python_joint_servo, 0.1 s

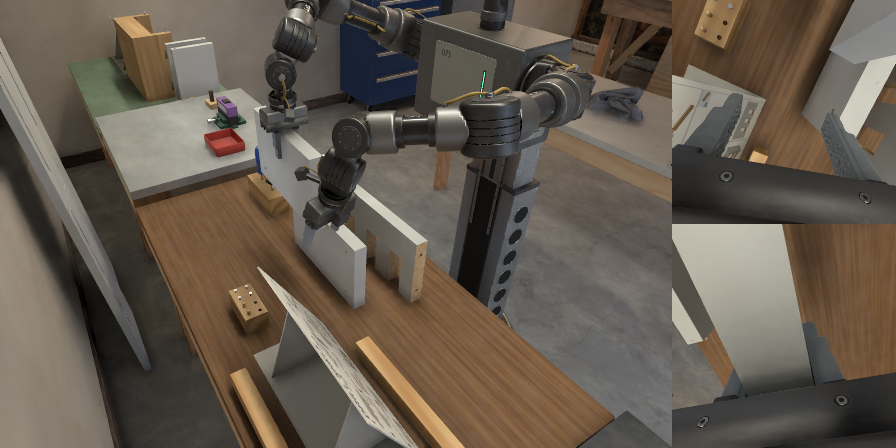R joints 116 10 -118 80 -72 30 71, 589 -130 361, -1 0 -100, 100 -4 -1, 35. L joints 100 21 -107 76 -60 19 72, 635 125 278, 6 -33 -94, -98 -21 1, 75. Torso joints 808. Base. Camera 1056 888 937, -42 -69 -59, -85 52 -1
right.servo_j([2.031, 0.168, -2.063, 1.399, -1.253, 0.520, 1.237])
right.gripper.move(0.035)
left.servo_j([1.737, 0.369, -1.867, 1.332, -1.049, 0.332, 1.263])
left.gripper.move(0.075)
torso.move(0.808)
base.move(0.000, 0.000, 0.000)

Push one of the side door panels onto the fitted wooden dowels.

right.servo_j([2.050, 0.187, -2.052, 1.434, -1.261, 0.524, 1.503])
right.gripper.move(0.000)
left.servo_j([1.738, 0.374, -1.864, 1.343, -1.049, 0.327, 1.268])
